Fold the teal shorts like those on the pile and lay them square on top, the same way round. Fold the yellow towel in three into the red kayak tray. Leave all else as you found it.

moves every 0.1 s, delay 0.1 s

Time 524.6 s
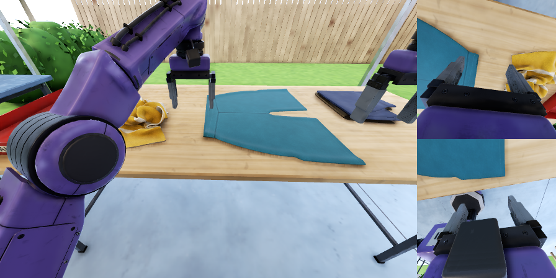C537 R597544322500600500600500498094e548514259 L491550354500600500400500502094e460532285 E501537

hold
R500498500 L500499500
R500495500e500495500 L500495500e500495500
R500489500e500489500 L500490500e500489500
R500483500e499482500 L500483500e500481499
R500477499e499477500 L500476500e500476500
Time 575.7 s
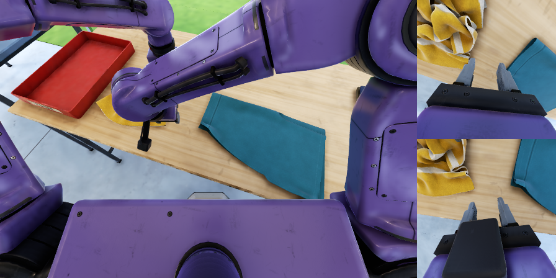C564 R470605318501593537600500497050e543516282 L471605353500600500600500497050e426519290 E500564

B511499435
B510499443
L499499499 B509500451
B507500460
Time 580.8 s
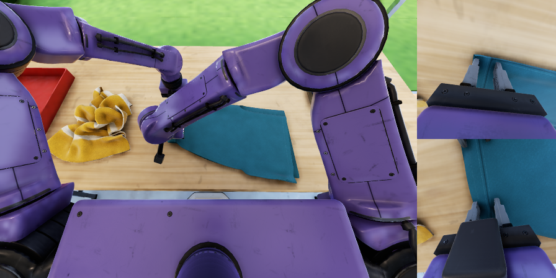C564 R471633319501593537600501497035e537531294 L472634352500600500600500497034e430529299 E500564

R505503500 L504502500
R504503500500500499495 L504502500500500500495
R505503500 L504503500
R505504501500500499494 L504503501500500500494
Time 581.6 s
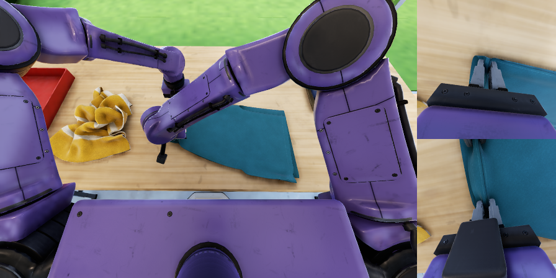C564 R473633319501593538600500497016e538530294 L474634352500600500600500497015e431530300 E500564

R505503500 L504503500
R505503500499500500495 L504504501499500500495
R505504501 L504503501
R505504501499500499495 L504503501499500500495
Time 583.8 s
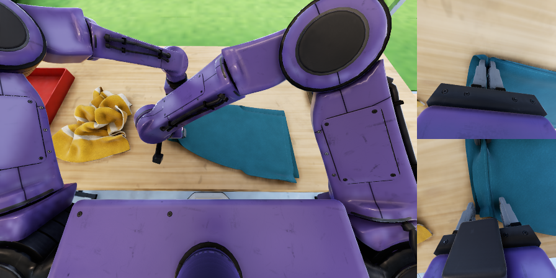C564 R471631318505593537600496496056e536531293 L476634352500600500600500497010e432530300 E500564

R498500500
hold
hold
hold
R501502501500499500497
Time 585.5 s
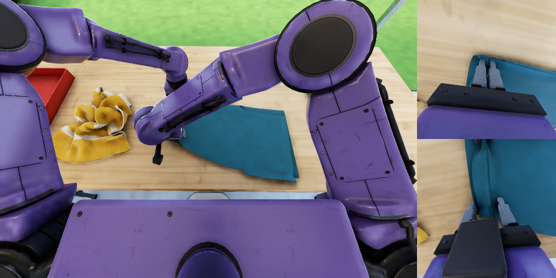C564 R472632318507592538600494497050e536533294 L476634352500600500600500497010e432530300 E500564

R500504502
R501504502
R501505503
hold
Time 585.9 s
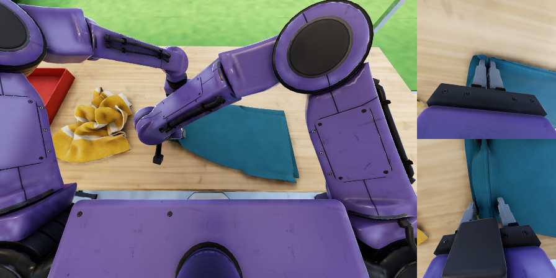C564 R472633319507592538600494497050e536533295 L476634352500600500600500497010e432530300 E500564

hold
R500504502
hold
R501504502500500500495
R502503502500500499500
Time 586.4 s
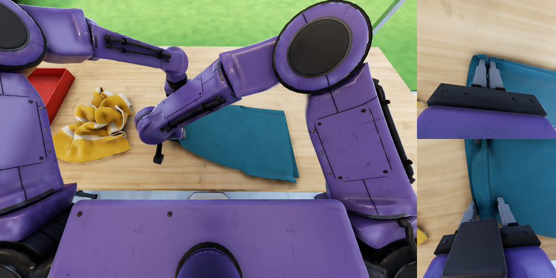C564 R471633319506592538600494497050e536534295 L476634352500600500600500497010e432530300 E500564

R503503502500500499493
R504503501500500498500
R504503501500500498495
R504504501
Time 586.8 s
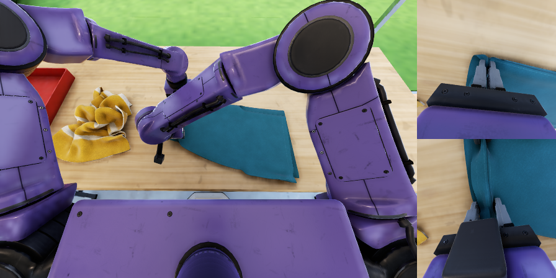C564 R472633319507592538600494497035e536533295 L476634352500600500600500497010e432530300 E500564

R504504501500500498495
R504503501
R505503501499500498494
R505503501499500498500
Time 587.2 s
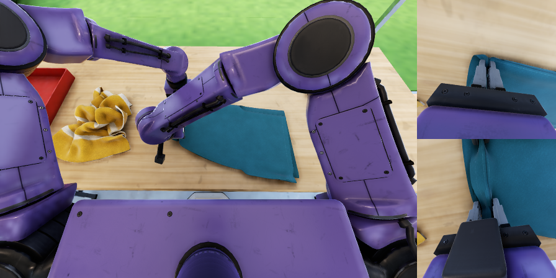C564 R473633319508592538600493497025e536533295 L476634352500600500600500497010e432530300 E500564

R504504501499500498495
R504504501500500498500
R504504500500500498494
R504504500500500498500
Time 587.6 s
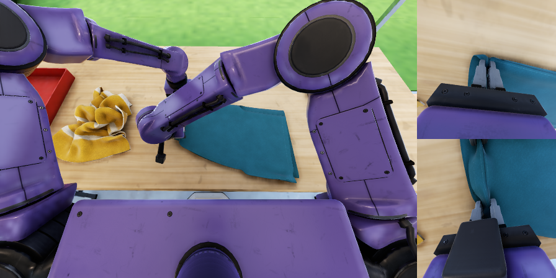C564 R474633319509592537600491497017e536533295 L476634352500600500600500497010e432530300 E500564

R504504500500500498494
R504504500
R504504500499500498494
R505504500
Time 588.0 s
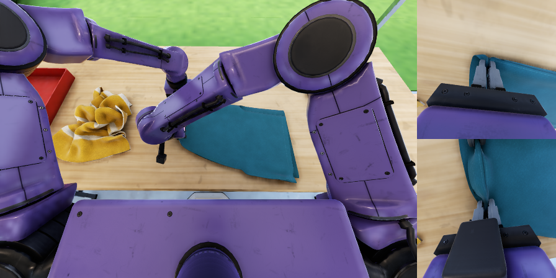C564 R475633319511592538599489497011e536533294 L476634352500600500600500497010e432530300 E500564

R505504500499500498495
R505504500500500498495
R504504500500500498495
hold
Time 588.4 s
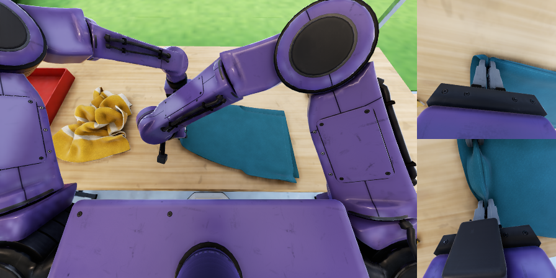C564 R476633319512592538599488497010e536532294 L476634352500600500600500497010e432530300 E500564

hold
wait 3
R503502500499500501500 L501501500
R503499500499500502500 L501497500
R504493500499500503500 L502492500
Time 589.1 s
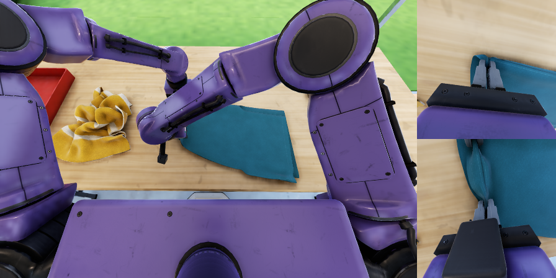C564 R476633319512592538599488497010e536532294 L476634352500600500600500497010e433530300 E500564

R504488500499501503500 L503486501
R505482500499501503500 L504480501
R505479500499501503500 L505477501
R505478500500500503500e519489499 L505476500
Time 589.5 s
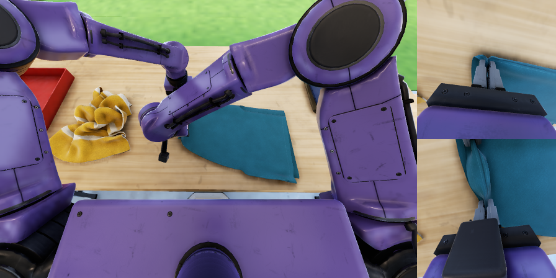C564 R477629319509592537600491497009e539530293 L477630352500600500600500496010e432528299 E500564

R505479500500500503500 L505478500
R504483500500500503500 L504482500
R502487500499500503500 L503487500
L501492500
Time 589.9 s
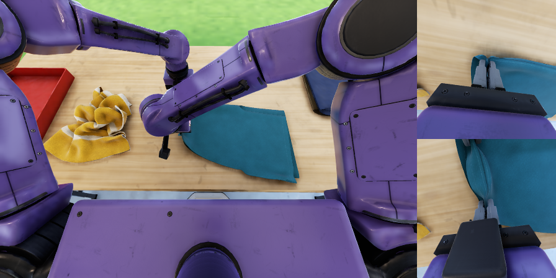C564 R479623319506593537600495497009e545526293 L479623352500600500600500496010e432525297 E500564

hold
R500499500
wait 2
R502497500501500501500 L501497500
R503494500 L503494500501499500500
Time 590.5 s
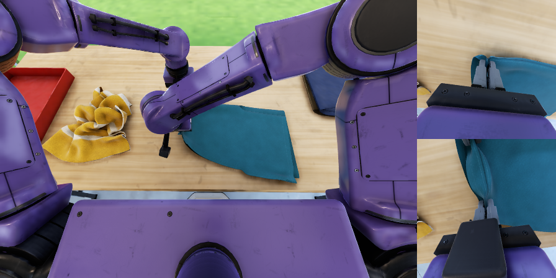C564 R479621319505593536600496497009e547525293 L479621352500600500600500497010e432525296 E500564

R505488500502500501500 L506487500
R507482499502500501500 L509481500502500500500
R510476499502500501500e517487493 L511474500502500500500
R512471499502500501500e522486492 L513469500
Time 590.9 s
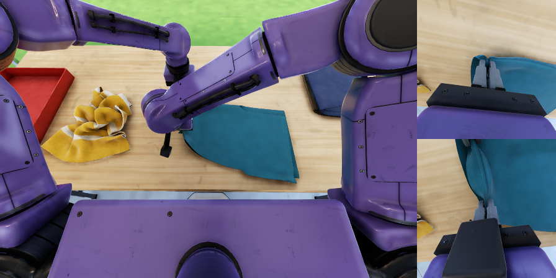C564 R480618319504592538600497497009e550522291 L481617352500600501600500497010e433522294 E500564

R514467499502500501500e525485491 L515465499502500501500
R515465499502501501500e526484489 L517462499
R516463499502501501500 L517461499502500500500
R516464499502501501500 L517461499
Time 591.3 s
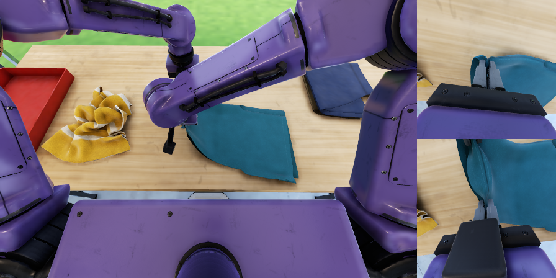C564 R485607319502592540600499497009e558517288 L485607351500600503600501497009e435518291 E500564

R516464499502500501500 L517463499502500500500
R515467499502500501500e526489487 L517464499
R516468499e526491488 L517466499502500500500
R516469498e524492488 L517466499
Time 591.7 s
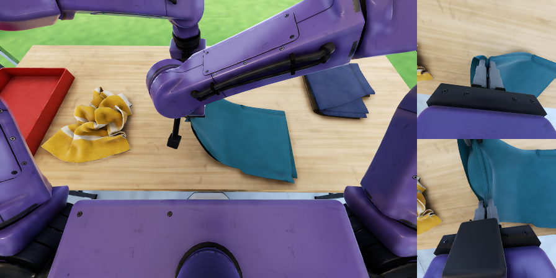C564 R489598318501591542600500496009e564514284 L490596351500600505600500497009e437516289 E500564

R517469497501500500500e524492487 L518466498502500500500
R518468497502500500500e524492485 L518466497
R520467497e526493484 L520464496502500500500
R521466496502500500500e526494483 L521464496
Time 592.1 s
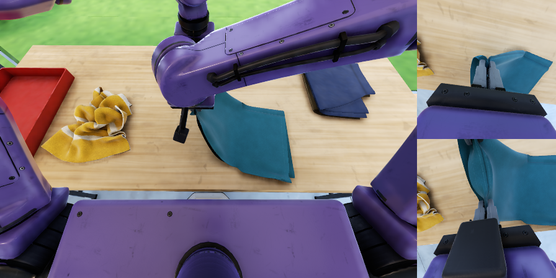C564 R494588318501590543600501497009e572511280 L495586350500600507600500497009e440514286 E500564

R521466496e526495483 L521464496502500500500
R521466496501500499500e525495483 L521463496
R520467496501500499500e523496483 L520465496
R520468496502500499500e522497483 L519466496501500500500
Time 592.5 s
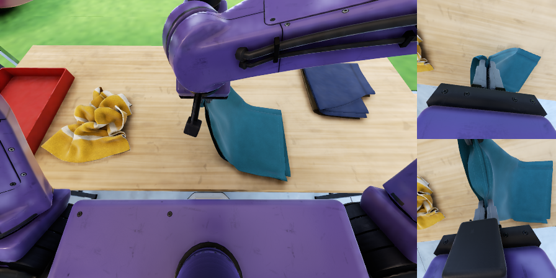C564 R501577316500589545600501497009e580510274 L502575349500600508600500497009e444512284 E500564

R519471496e520498484 L519469496502500500500
R517474496502501500500e518499485 L517471496
R515477496 L515475497502500500500
R512480497502500500500 L512479497
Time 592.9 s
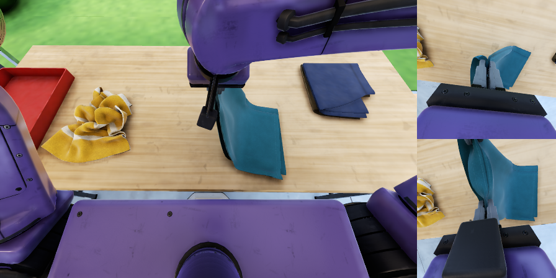C564 R507568315501588547600501497009e587509269 L508564348500600510600501497009e449512282 E500564

R509485498e510501494 L509485498502500500500
R506489499e508503499 L506489499
R504494499501500499500e505503502
L502497500
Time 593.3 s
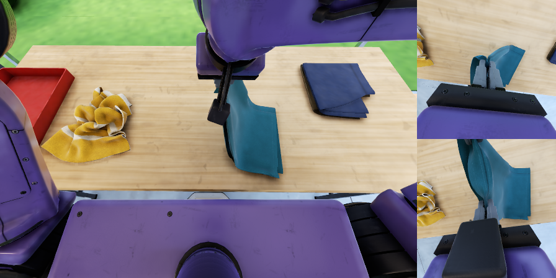C564 R510563314501588548600501497009e591509267 L511559347500599512600501497009e452511281 E500564

hold
hold
hold
hold
R500497500 L500497500
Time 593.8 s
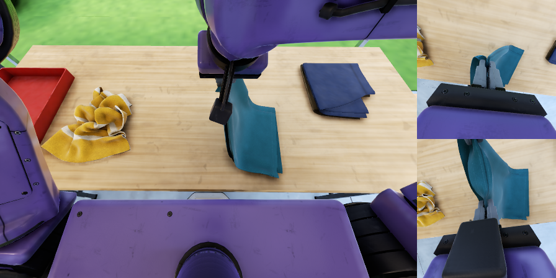C564 R511562314502587549600500497009e591510267 L512558347500599512600501497009e453511281 E500564

R500492500e500493500 L500492500e499492499
R499485500e500485500 L500485500e499484499
R499477499e500477500 L500477500e499476499
R499471499e500473499 L499471499e499472499
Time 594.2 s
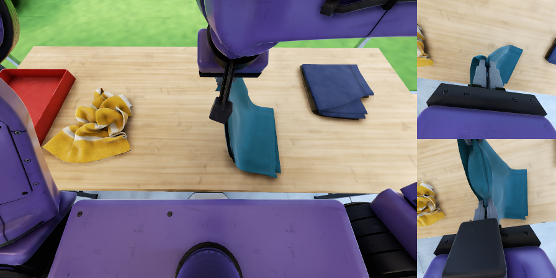C564 R511562314502587549600500497009e591510267 L512558347500599512600501497009e453511281 E500564

R500466499e500471498 L499466499e500471499
R500466500e501470498 L500465500e500471499
R500467500e501470499 L500467500e500471500
R500470500e500470499 L500469500e500471500
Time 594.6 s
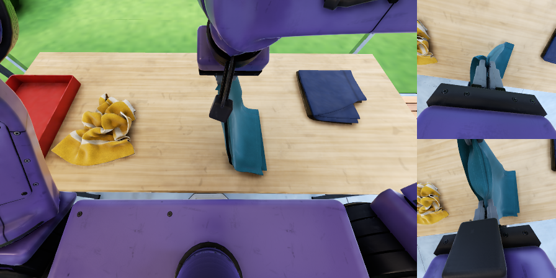C564 R511560314502587549600500497009e591509267 L512556347500599512600500497009e453511281 E500564

R500470500e500471499 L500471500e500471500
R500472499e500471500 L500472500e500471500
R500471499e501471500 L500471500e500470500
R500469499e501470500 L500469500e500470500
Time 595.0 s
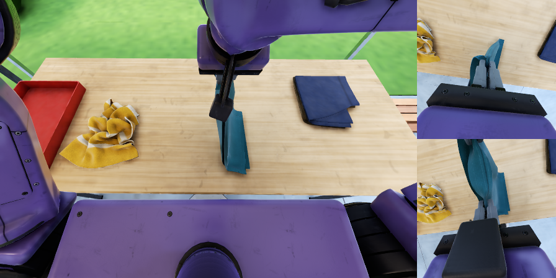C564 R511561314502587549600500497009e591509266 L512557347500599512600501497009e453511281 E500564

R500469500e500470499 L500469500e500469499
R500469500e500470499 L500469500e499470499
R499471500e500471500 L500471499e499470499
R499471499e500471500 L500471499e499471500
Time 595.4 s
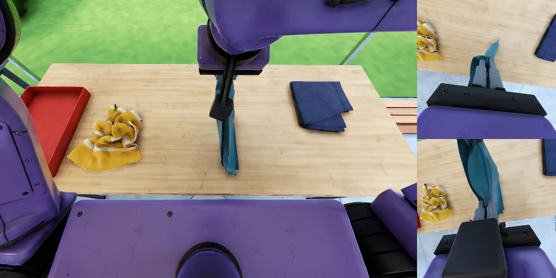C564 R511560314502587549600500497009e591509266 L512556347500599512600501497009e453511281 E500564

R500471499e500471500 L500471499e499471500
R500471499e501471500 L500471500e499471500
R500471500e501471500 L500471500e500470500
R500473500e501471501 L500473500e499470499
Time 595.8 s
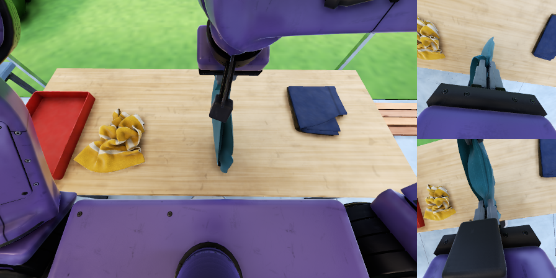C564 R511560314502587549600500497009e591511266 L512556347500599512600501497009e453513281 E500564

R500477500e501473502 L500477500e498471499
R500484499e501480502 L499484500e498478500
Re501489501
hold
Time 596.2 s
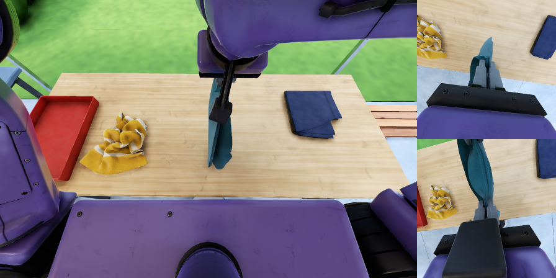C564 R511562314502587549600500497009e591510267 L511558347500599512600501497009e453511281 E500564

hold
hold
hold
hold
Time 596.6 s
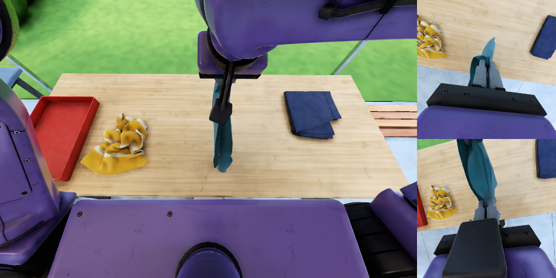C564 R511562314502587549600500497009e591510267 L511558347500599512600501497009e453511281 E500564

hold
hold
hold
hold
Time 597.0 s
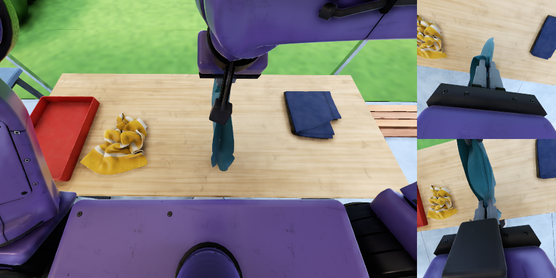C564 R511562314502587549600500497009e591510267 L511558347500599512600501497009e453511281 E500564

hold
hold
hold
hold
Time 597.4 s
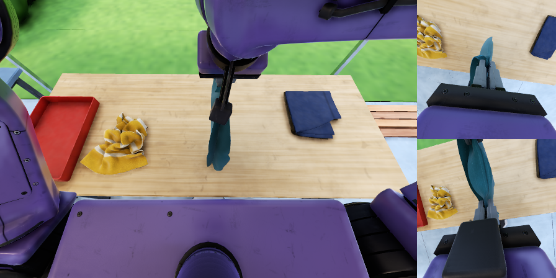C564 R511562314502587549600500497009e591510267 L511558347500599512600501497009e453511281 E500564

hold
hold
hold
hold
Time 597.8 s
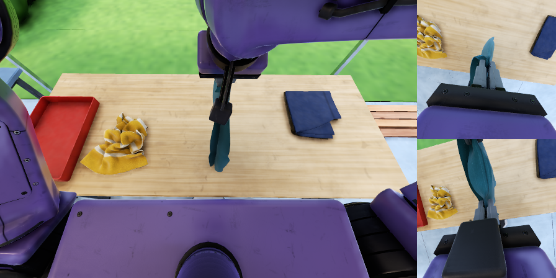C564 R511562314502587549600500497009e591510267 L511558347500599512600501497009e453511281 E500564

hold
hold
hold
hold
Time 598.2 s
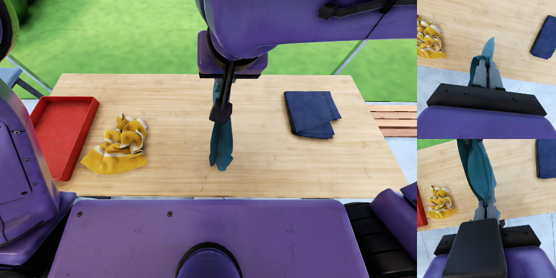C564 R511562314502587549600500497009e591510267 L511558347500599512600501497009e453511281 E500564

hold
hold
hold
hold
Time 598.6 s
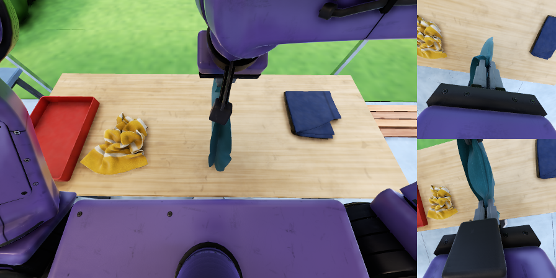C564 R511562314502587549600500497009e591510267 L511558347500599512600501497009e453511281 E500564

hold
hold
hold
hold
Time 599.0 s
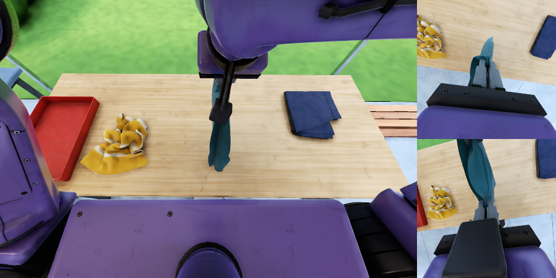C564 R511562314502587549600500497009e591510267 L511558347500599512600501497009e453511281 E500564

hold
hold
hold
hold
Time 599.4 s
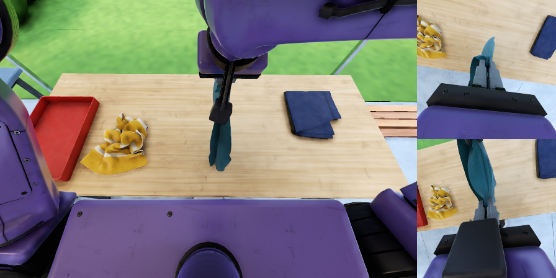C564 R511562314502587549600500497009e591510267 L511558347500599512600501497009e453511281 E500564

hold
hold
hold
hold
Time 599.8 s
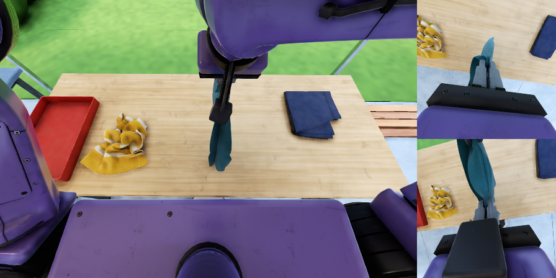C564 R511562314502587549600500497009e591510267 L511558347500599512600501497009e453511281 E500564

hold
hold
hold
hold
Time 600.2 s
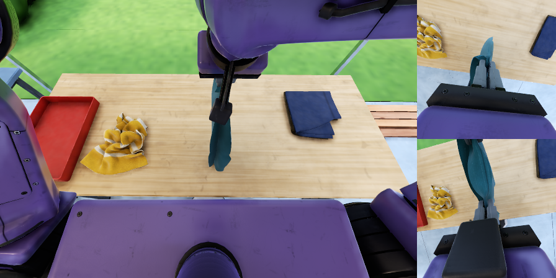C564 R511562314502587549600500497009e591510267 L511558347500599512600501497009e453511281 E500564

R499499501500498500500 L499499501500498500500
R499498503500496500500 L498498502500496500500
R499497506500495501500 L496497505500494499500
R499496509500494501500 L494496508501494499500
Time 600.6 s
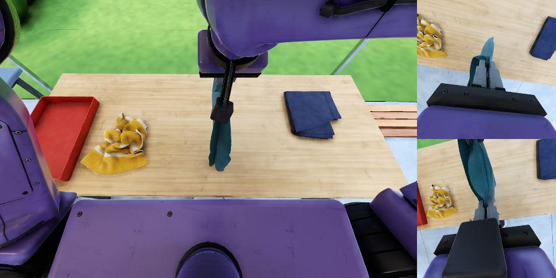C564 R510562315500587549600500500009e592510268 L511558348499599512600501500010e453512281 E500564

R499494512500494500500 L492494511501494500500
R499494514500494500500 L490493513501494500500
R499492516500494500500 L489493514500494500500
R499492517500494500500 L489493515500493500500
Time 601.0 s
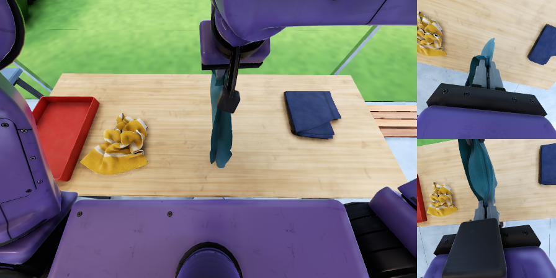C564 R510560318497587548600500505009e593512269 L509556351499599512600500506010e453512282 E500564

R499492517500494500500 L489493515500493500500
R499493517500493500500 L490493515500494500500
R499494515500493500500e503509511 L490493513501494500500
R499494513500493500500 L491493512501494500500
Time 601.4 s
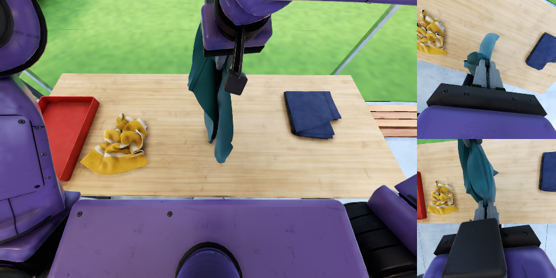C564 R510558324494588548599500512009e593514272 L505554356499599512599500513010e454514284 E500564

R499495510501494500500 L493495509500494500500
R499496507501494500500 L495496506500494500500
L497497503500495500500
hold
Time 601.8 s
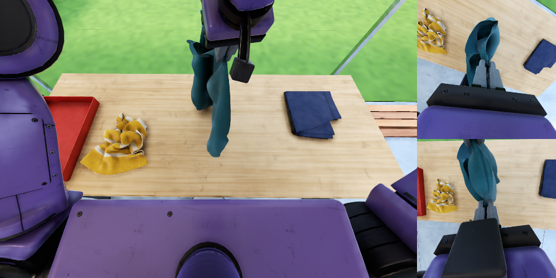C564 R510557327490587548598500519009e594516274 L503553359498599512598500519010e456516286 E500564

hold
hold
hold
hold
